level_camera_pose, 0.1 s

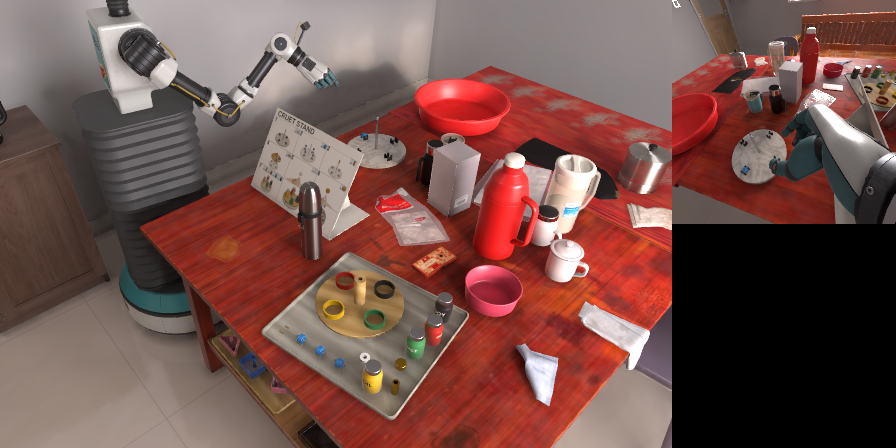R -17 806 1763, 49 77 41, 64 0 -77, 26, tips 15 18 125, 15 75 126, 6 43 74, -10 40 66, -21 39 60. Base. Camera 1124, 0 64 77, 100 0 0
R496701691549577541564500423026t500500500i500500500m500500500r500500500l500500500 B500500500

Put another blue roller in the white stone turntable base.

Rr500500499 B456478498
